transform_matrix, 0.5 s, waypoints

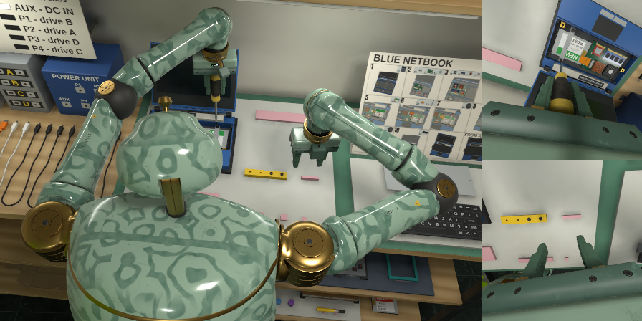R 419 -268 971, 6 2 -100, 17 -98 -1, 52. L 607 -8 1018, 0 0 -100, -15 99 0, 29. Base. Camera -246 -124 1842, 60 3 -80, 8 -100 3
right matrix: 0.983 0.173 0.057 0.419 0.172 -0.985 0.016 -0.268 0.059 -0.006 -0.998 0.971; gripper: 0.052
left matrix: -0.988 -0.152 0.002 0.607 -0.152 0.988 0.001 -0.008 -0.003 0.001 -1.000 1.018; gripper: 0.029
base: 0.000 0.000 0.000

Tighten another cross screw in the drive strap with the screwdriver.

right matrix: 0.981 0.184 0.061 0.419 0.182 -0.983 0.026 -0.268 0.065 -0.015 -0.998 0.971
left matrix: -0.379 -0.925 0.000 0.604 -0.925 0.379 0.003 -0.008 -0.003 0.001 -1.000 1.018; gripper: 0.000
